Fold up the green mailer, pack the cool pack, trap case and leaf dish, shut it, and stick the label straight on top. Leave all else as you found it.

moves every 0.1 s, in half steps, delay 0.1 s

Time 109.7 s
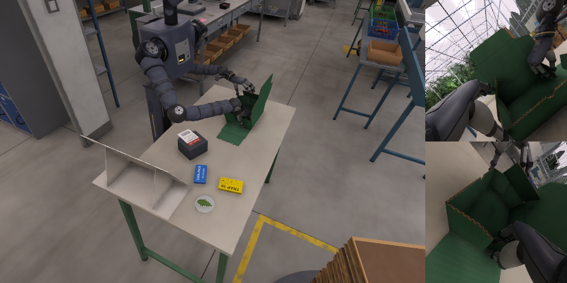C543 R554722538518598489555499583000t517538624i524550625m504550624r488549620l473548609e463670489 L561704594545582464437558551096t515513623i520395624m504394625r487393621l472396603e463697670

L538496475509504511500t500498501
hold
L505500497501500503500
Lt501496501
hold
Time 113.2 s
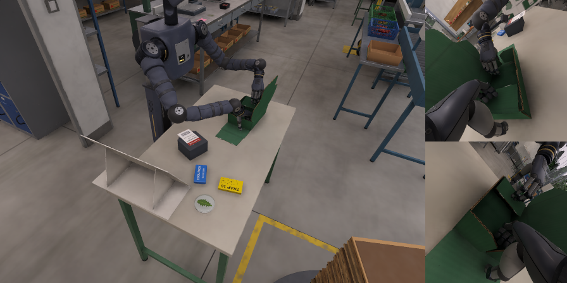C543 R554723539518598489555499583059t514508623i521589623m504576625r488576622l472578609e463670489 L572708589500600496517504599061t515489624i521414625m504411625r488415621l473418611e526685667

R499506496t503535495i500476500m500492498 L504506495506526500500t500496500i500505500m500505501r500505500
R499506496t505549486i499468497m501488497 L502510494506524500500t500496500i500505500m501505500r500505500
R499504496t504538485i500473495m501488497r500497500l500495500 L501514496504522499500t500496500i500505500m501505500r500505500
Rt501517493i500484496m500489498r500490500l500490500 L501518496502520501500t500496500i500505500m501505500r500505500
R499498497t499500502i500491499m500493500r500485500l500486500 L501522498502520501500i500505500m500505500r500504501
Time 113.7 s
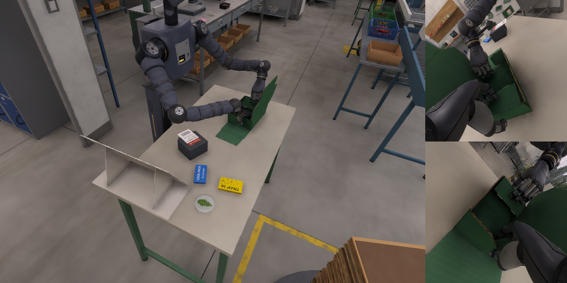C543 R554723538517598489555499583000t518549615i521563623m505562622r488575622l473576609e463670489 L573709588500600499538501593049t515484624i521422625m504418625r488423621l472410609e531682663

Rt498494505i500494500m500497502r500487500l500488500 L502524501499520502500t500497500i500501500m500499500r500499501
R501498498t498490505i500497500m500499502r500491499l500491500 L503526505497518503500t500497500i500499500
Rt498489505i500501501m500500502r500494499l500494500 L504528508495516503500t500497500
Rt499491503i500503502r500496500l500496500 L504528508497512501500t500497500
R501500503t499486503i500508502m500510501r500510500l500510500 L504526508499510502500t499497500i501500500
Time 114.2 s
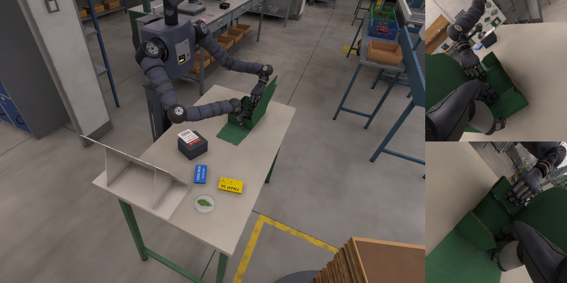C543 R554723538517598489555500583009t516536623i521561624m504559625r488558621l472559609e463670489 L573716589498600496553504584044t516479624i521422625m504418625r488423622l472410609e533681660

Rt499481502i500517501m500516501r500514500l500516501 L503522505502508501500t499497500
R500502500i500517500m500516500 L504520501503508499500t500497500
Ri500515500r500510500l500510500 L504516501t500497500
Ri500509500l500505499 L503512503501504498500t500499499i500502500m500501500r500501500
L503508505t502481494i499512498m500506499r500503499l501501500
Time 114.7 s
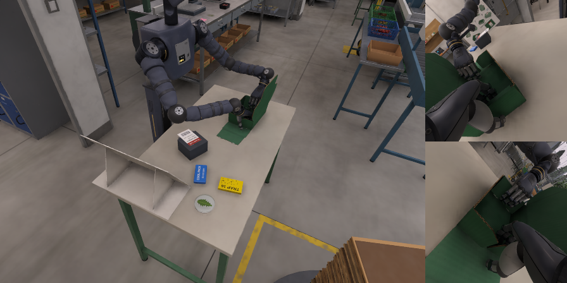C543 R554722538517598489555500583045t515518625i521579625m504576625r488574622l472577610e463670489 L574720590498600497558504581041t515476624i521421625m504418625r488423622l472410609e534681659

Ri501502500 L504506506t504466486i499521496m500511498r500505499l501502501
Ri501500500 Lt505460481i499524494m500512498r500506499l500502501
Ri501499500 L502500501t503469485i499521494l500502501
Ri500498500 Lt503469484i499526492m500508498r500505499l500501500
L500500500t504471485i499527492m500509498r500505499
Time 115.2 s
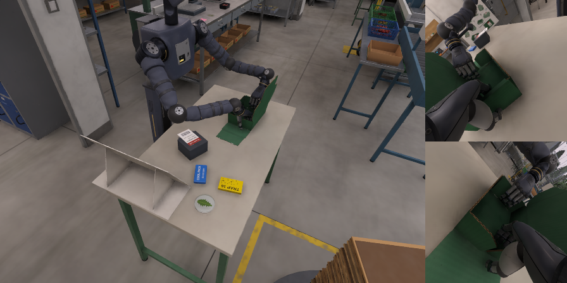C543 R554722538517598489555500583046t515517625i521580625m504577625r488576622l472579609e463670489 L575721591498600497559504581016t516460620i521429624m504429623r488430621l473412610e534681659

Ri500499500 Lt504472485i500526492m500509498
Ri500500501 Lt505474486m500507499r500503500
Ri500500501 Li500523492r500503500
Lt504475486m500506498
Lt504474485i498524491m500506498r500503500
Lt503473485i497524490m500507498
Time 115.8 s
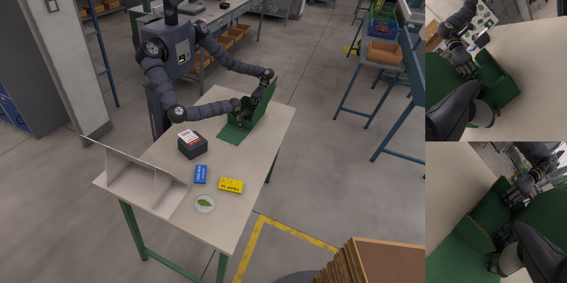C543 R554722538517598489555499583045t515517625i521577626m504577625r488576622l472579609e463670489 L575721591498600497558504581003t516454620i523436624m504436623r488436620l473416611e534681659

L498498499
L496496501t503472484i497525490r500503500
Lt504471483m501508497
hold
Li505525490r500504499
Ri501500500
R497488501t500494500i501508500m500506500r500507500l500507500
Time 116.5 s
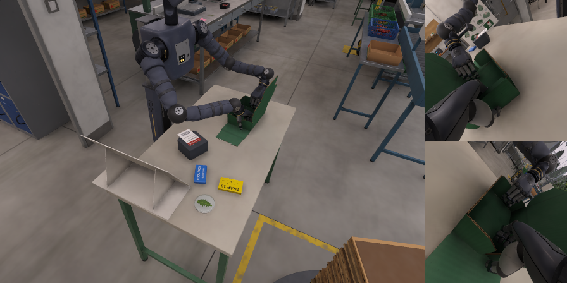C543 R554722538517598489555499583045t515517625i521576626m504577625r488576622l472579609e463670489 L574721591498600497559503581003t514455621i515437624m504437623r488438621l473416611e533681660

R490454505t500492499i501511499m500508500r500509500l501505500
R484418509t500493500i500508500r500507500
R479398512i499502500l500503500
R475398511502502501500i499499500 Lt506471483i504525489m500508496r500504499
R473406504506510502500
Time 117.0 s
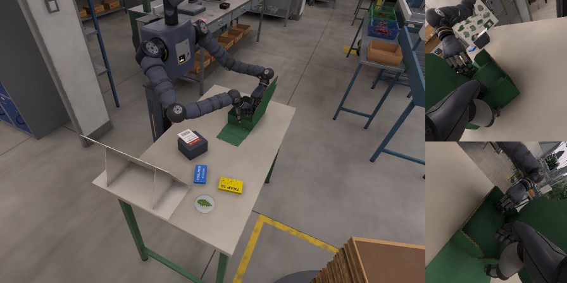C543 R551708540517598489555500583061t515509624i521586625m504584625r488585622l473585609e462666485 L574721591498600497559504581003t514455621i516437624m504437623r487439621l473416611e533681660

R470428490509520505500i500499500
R469464473516534508500
R467496459522546510500
R465510454524550510500 Lt505471484i504526488m501508496r501504499
R465512454525550508500e434508478
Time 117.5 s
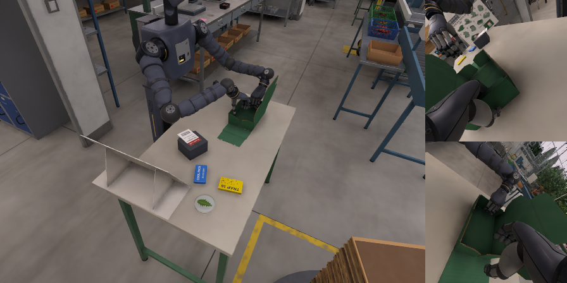C543 R542693536511599497574494567061t515509625i521584625m504585625r488585622l472587609e455663479 L574721591498600497559504581003t514455621i516437624m503438623r487439621l473416611e533681660

R467512455525550508500e432508481
R465512454523550508500 Li500525489r500504498
R464512452521550507500
R460512449521550505500 L500500500497500501500t501471483i497523490
R458510444520552503500 L501500503492500506500t500469482i492516493
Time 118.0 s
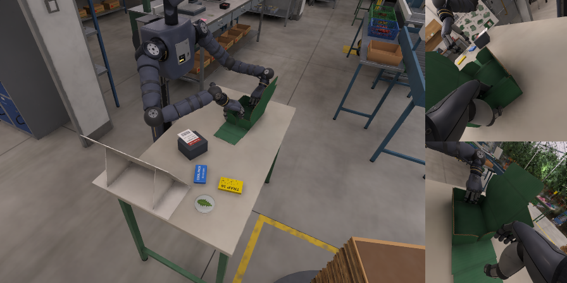C543 R533696524507599514596490525061t515509625i521584625m504585625r488585622l472587609e436665474 L574721591498600497559503581003t518457622i528440625m504438622r488439621l473415610e533681660

R457510441516554501500 L503502505486500510500
R457510441515554499500 L504504508482500509500t502469482i496522490m501509496
R455512440513552498500 L504502508482500509500t501471483i497524489
R457514441513552498500 L504502506482500511500t502472484i499526489
R464524450514548496500 L503502505484500511500i503527488m500510496
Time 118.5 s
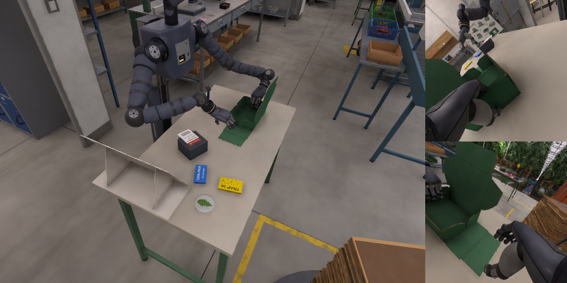C543 R521699509517595524596489475061t515509625i521584625m504585625r488585622l472587609e415665473 L575721592491598485558517580003t515455622i517437625m504438622r487440620l473415610e532682660

R479548468514538496500 L503504505484500509500i504528487
R492568487514528496500 L504504508482500509500
R504576501512518496500 L504506508482500511500t502471484i500526489
R508564507508512494500 L503506505486500510500
R506536506e499518515 Li497524490
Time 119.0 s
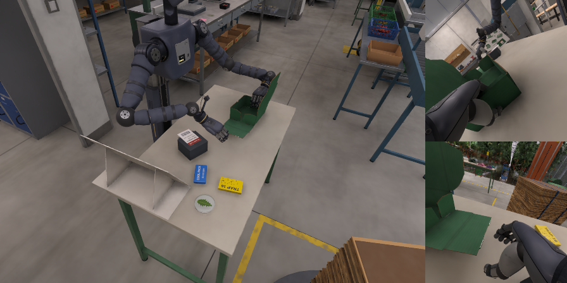C543 R517712502529591529583492445061t515509625i521584625m504585625r488585622l472587609e405670479 L576721593482594469555535575003t517456622i523437625m504439622r487440620l473415610e532682659

Re502502501 L499504502497500501500
hold
Li499525488
hold
hold
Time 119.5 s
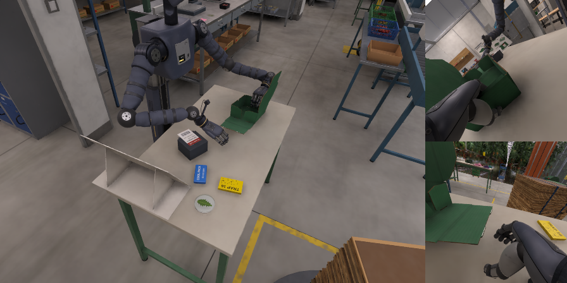C543 R518716503531590530581491442061t515509625i521584625m504585625r488585622l472587609e405673481 L576722593480592466555539574003t516456622i522437625m504438623r487440620l473415610e532683658

R500496500 Lt498470482i493521491m501509495
R497496501
hold
R500500500 Lt500471484i498524490m501511495r501506497
Li499525489
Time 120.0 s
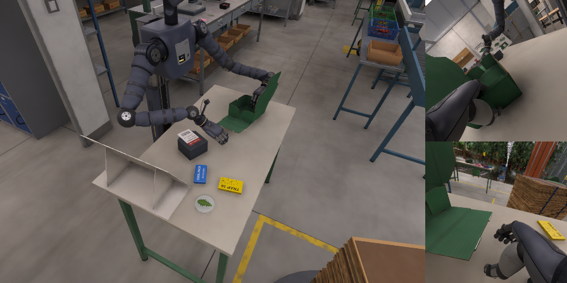C543 R517716503531590530581491443061t515509625i521584625m504585625r488585622l472587609e404673481 L576722593480592466555539574003t516455622i521437625m504438623r487438621l473414610e532683658

Li496524490
R505498516
R512498538503502499500 Lt501471483i499525488r501504498
R518496553 Lt499470483i493522490
R519496555
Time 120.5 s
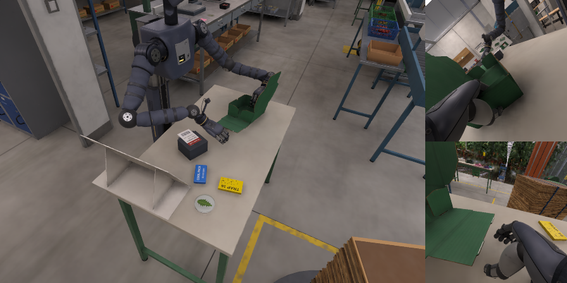C543 R519715506532590530581491442061t515509625i521584625m504585625r488585622l472587609e406675483 L576721593480592466554539574003t517456622i527439625m505438622r488439620l473414610e532683658

R513502536503498497500 L499504496510500495500i496523490
R503510510506494496500 L497504490520500490500i501525488m500511494
R497512497506492496500 L492504487526500486500
L492504487529500484500
Ri501499500 L494506487529500484500
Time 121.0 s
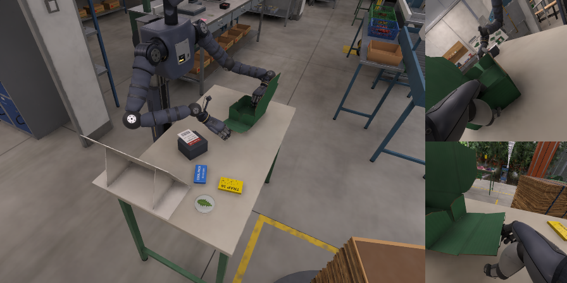C543 R521716513533588534582491444061t515509625i520585625m504585625r488585622l472587609e408679486 L575721592486596477557527578003t513456622i517438624m504439622r488439619l473414610e532682659

L493508489529500484500t504469482i503525489r500503499
L494508487529500482500
L492510487529500482500
R503486503496486499500 L490512486529500484500t504467481i500522490m500508496r500501500
R506466508491468497500 L490512486529500484500
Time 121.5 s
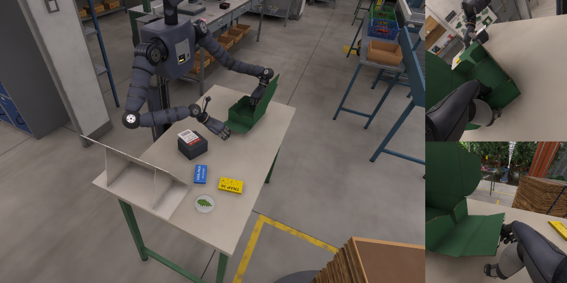C543 R521717513533588535583491444061t515509625i521584625m504585625r488585622l472587609e408679485 L575721591502600502558497581003t514458623i520440624m504441621r488441619l473414610e534680659

R509456510485458493500 L493512489521500488500
R511454512485456493500 L497512495510500495500t505465480i504522490m501506497r500500501
R513456517485456493500
R518460523485454493500
R519466525484454492500 L498512499t504464479i502521491r500502500
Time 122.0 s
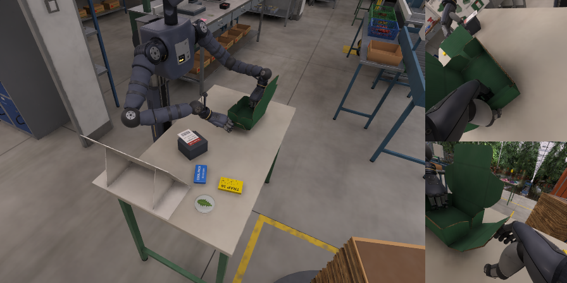C543 R523706517526590535596481478060t515509625i521584625m504585625r488585622l472587609e412667475 L574721590510598516557482580003t513460623i518441623m504441620r488441620l473414610e535680657

R519466525483456494500
R520470528483456494500
R525472534484456492500 Li504522490m500506498r500502500
R530478537484456490500
R533482541485456489500
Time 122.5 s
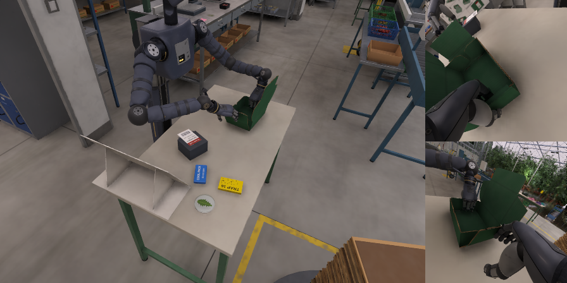C543 R527698524518594529595475521060t515509625i521583625m504585625r488585622l472587609e424660470 L574721590510598516557482580003t513459623i517441623m504441620r488442620l473414610e535680657

R534486543485458489500i501501500 Li502521491r500503499
R536490544485460489500
R536500544487462489500i501502501
R536508544489464490500
R534522543489468494500i500502500
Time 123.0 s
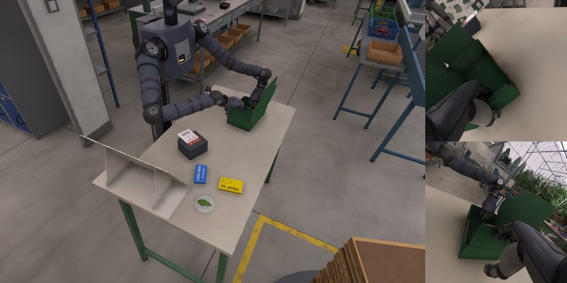C543 R536694535518596523576472558060t515509625i522583626m504585625r488585622l472587609e441660472 L574721590510598516557482580003t513459623i519441624m504441620r488442620l473414610e535680657

R533532545491470497500
R528546541489474502500i500504500
R525554534487480506500i500505500e554506529 L499512502
R515560518484484509500 L500512500t505464479i501520491m501505498r500504499
R505560504481486513500
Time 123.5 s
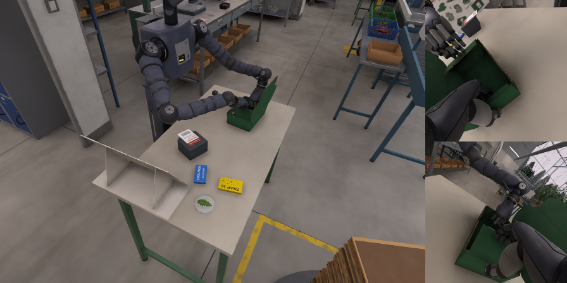C543 R544704546513598517559478578061t515509625i521584626m504585625r488585622l472587609e456663479 L574721590510598516557482580003t513459623i519441624m504441621r488442620l473414610e535680657

R501544498486492510500i500499500
R501522498i500498500 Li504522490r500504498
hold
R501502498499500502500
Rm500499501
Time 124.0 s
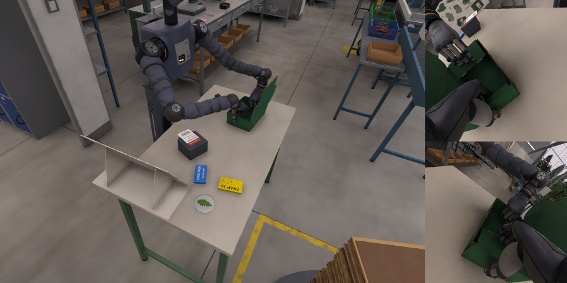C543 R544712546506599509554489583061t515509625i521585626m504585625r488585622l472587609e461663482 L574721590510598516558482580003t513459623i516441623m504441621r487443620l472414610e535680657

R503502499t500501500i500499500m500500501r500498500l500498500
R502508494497498501500t500504500i500496500r500495500l500495500
R502514488495496503500i500496500l500495500
R501520484494494504500t500504500i500501500r500495500l500495500
R501520484494494504500t500504500r500495500l500495500 Lt506464479i504521491m500504499
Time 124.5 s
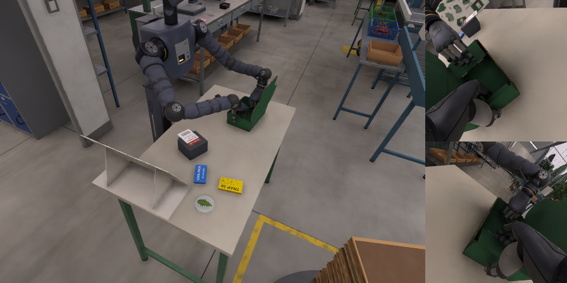C543 R544713545505600508553491584058t515512625i521584626m504586626r488581622l473582609e461663483 L574721590510598516558482580003t513459623i516441623m504441621r487443620l472414610e535680657

R502518488495494503500t500504500r499500500l500495500
R503518492497494503500t500504500r500501500l500495500
R503520492497494503500t500504500r500501500l500495500
R502520494497494501500t500504500l500495500
R499516496t500504500l500495500
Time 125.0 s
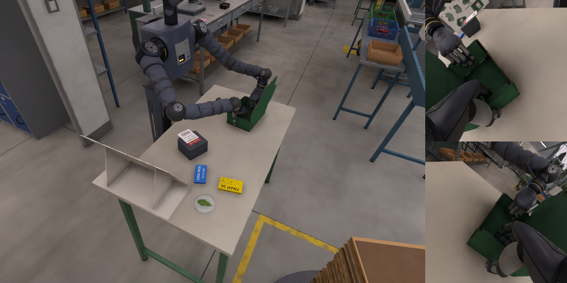C543 R543718542502600504548496588053t515517625i521585626m504585626r488581622l472574609e463663484 L574721590510598516558482580003t513459623i516441623m504441621r487442620l472414610e535680657

R499510496499498502500t500504500l500495500
R500506494t500504500l501500500
R500504494t500504500l500501500
R498504493t500504500l500501500
Rt500504500
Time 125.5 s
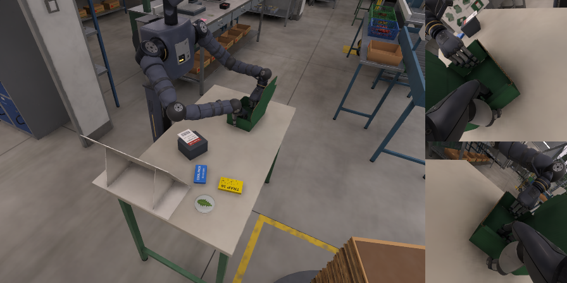C543 R543720541502600503546496589047t515523625i521585626m504585626r488580622l473572609e463664484 L574721590510598516558482580003t513459623i516441623m504441621r487442620l472414610e535680657

R501504496t500504500i500501500
Rt500504500 Lr501505498
Rt500504500
R501502498t500504500
Rt500504500
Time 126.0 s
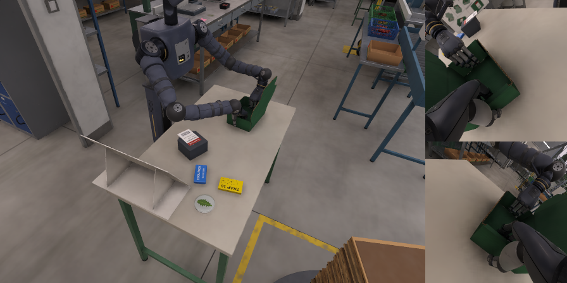C543 R543720541502600503546496589042t515529625i521586626m504585626r488581622l472573609e462664484 L574721590510598516558482580003t513459623i516441623m504441621r488442620l472414610e535680657

hold
Rt499504500
Rt500505500i500497500m500496500r499500500l500501500
Rt501510498i500485500m500486500r500488500l500487500 Lt507465480r500506497
Rt501510498i502488502m499487501r500487500
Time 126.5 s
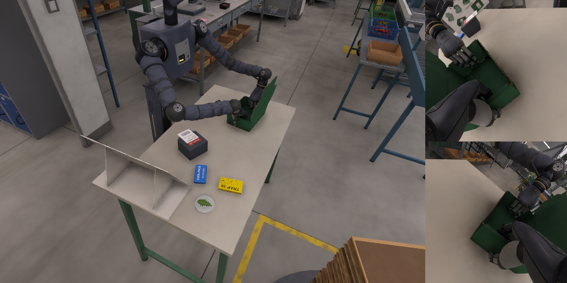C543 R543720540502600503546496589036t515535625i521586626m504585626r488581622l472573609e462664484 L574721590510598516558482580003t513459623i516441623m504441621r488442620l472414610e535680657

Rt502515496i503491502m498489501
Rt503521492i501490500m499487499
Rt503522491i499485498m500486498
Rt502523491i497483497m501485497
Rt502524490i497482496m501488497r500497500
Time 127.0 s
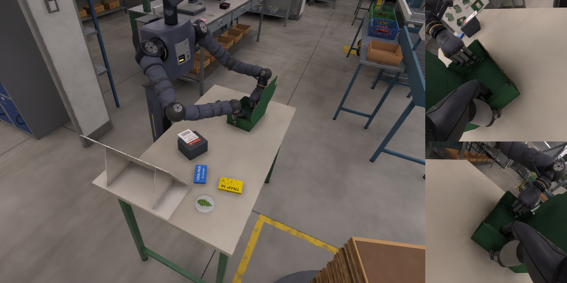C543 R542720540501600503546497589016t516539625i523571627m503569627r487569622l472563610e462664484 L574721590510598516558481579003t513459623i516441623m504441621r487443620l472414610e535680657

Rt502525489i497481494l501495499 L499512502
R505500504t498504499i499485496
Rt499503498i500485495 L500512500
Rt499506497m500495498
Rt500511495i499487496m501494498
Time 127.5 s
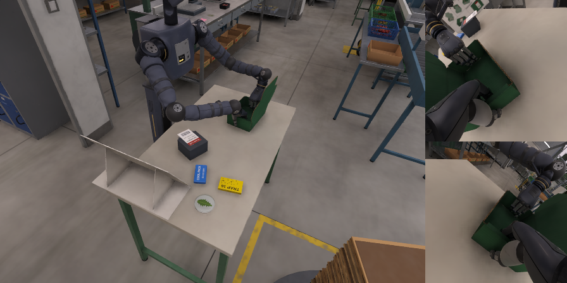C543 R542720540501600503546497589005t514539625i521559626m503559625r488566622l473558609e462664484 L574721590510598516558481580003t513459623i516441623m504441621r487443620l472414610e535680657

Rt501510496i499498499m501500500r500497500l500499500 Lm500503500
Rt503521492i498489496m501496498r500489500l500498500
Rt506536481i498480491m501491496r500488500
R502500501t507542474i498475487m501488494l500498500
Rr501493497
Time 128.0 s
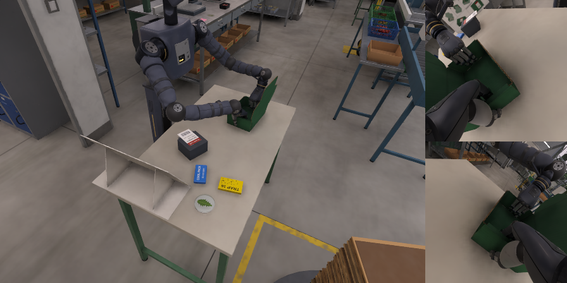C543 R542720540501600503546497589004t514539624i519558625m504558625r487557622l473556609e462664484 L574721590510598516558481580003t513459623i516441623m503441621r487443620l472414610e535680657

Ri501475488r501492496l501498499
Ri498476488l500498499
Rt504536479i497479490m499490495r501495498 Lt505469483i503520491m500502499r501505498
R502506501t501516494i499491497m500496498r500498499l500499500 L500512500t502486495i502508498m500501500r500502499l500499500
R502514501t500499500i499500500m500501500r500501500l500501500 Lt500501500i500499500m500499500r500499500
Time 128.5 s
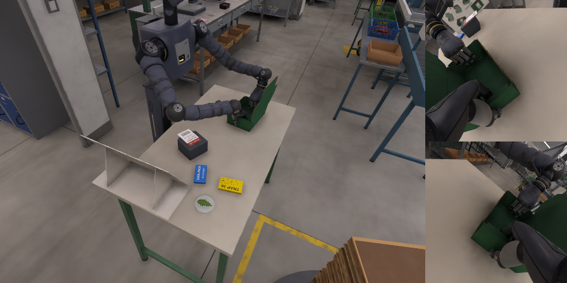C543 R543720540501600503546497589003t516540624i523558625m505557625r487556622l473555609e462664484 L574721590510598516558482579003t513459623i516441623m503441621r487443620l472414610e535680657

R500514500t498499500i498502500m501503500r500503500l500503500 Lt500502500i500498500m500498500r500498500l500498499
Rt499498500i500503500m501504501r500504500l500504500 Lt500502500i499497500m500497500r500497500l500497499
R503508499t499497499i500504499m501504500r500505500l500505500 Lt500503499i499496500m500496500r500496500
Rt499488500i500510500m500510501r500510500l500509501 Lt501515500i500488501m500490502r500490501l500491497
Rt499485500i499512500m499510500r500510500l499514501 L499500502i502484502m500491503r500492501
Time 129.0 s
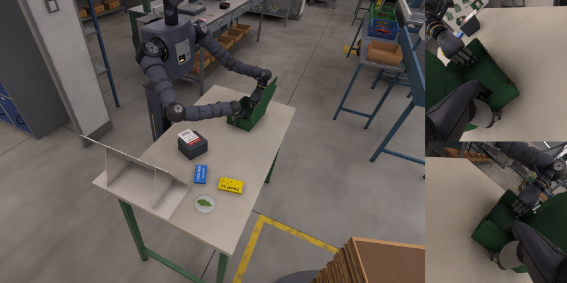C543 R543722540501600503546496589011t516536624i523561625m506561625r487560622l473559609e462665484 L574722590509598516558481579010t513463624i516439623m503438621r487440620l472411609e535680657

Rt499489500i499508500r500509500l500510500 Lt502511501i505483502m501495503r500492501l501496498
Ri498502500m499503500l499507500 Li505485502m501498502r500496501l501501500
Rt500499500m499501500 Li504486502r500497501l501503501
L498506499i505488501l500504502
Ll500505502
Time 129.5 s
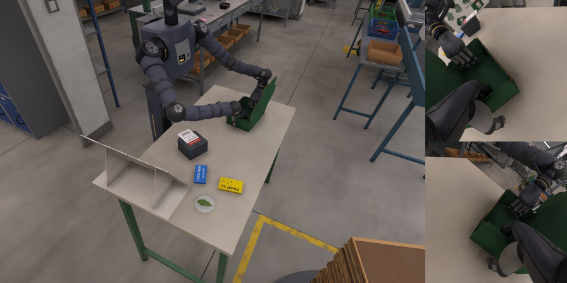C543 R543722540501600503546496589034t515522624i521571625m505571625r487572622l473573609e462665484 L574722590509598516557482580035t515478624i521426625m504429625r487429621l472406607e535680657

Li503491501
Ll500504500
Li501494501l500506500
R500498500 L497506501i501495501l500508500
R500476500 L497484501497500503500i500495501
